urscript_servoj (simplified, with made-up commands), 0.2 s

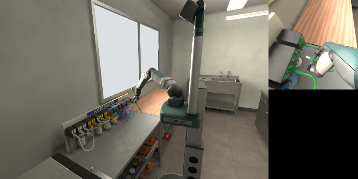R joints 42 63 70 23 81, 608 -440 185, 56 29 -77, -26 -82 -51, 0, tips 19 36 106, 18 58 108, 7 44 63. Torso joints 794. Base. Camera -6 1002 768, 37 -90 -25, -93 -37 -4
servoj([0.7278, 1.1046, 1.2299, 0.4071, 1.4133])
rq_move(254)
set_thumb([0.019, 0.036, 0.106])
set_index([0.018, 0.058, 0.108])
set_middle([0.007, 0.044, 0.063])
set_torso([0.794])
set_base([0.000, 0.000, 0.0000])

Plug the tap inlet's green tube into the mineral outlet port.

servoj([0.7089, 1.1778, 1.1248, 0.4473, 1.4445])
set_thumb([0.021, 0.054, 0.094])
set_index([0.022, 0.041, 0.095])
set_base([0.000, 0.000, 0.0004])
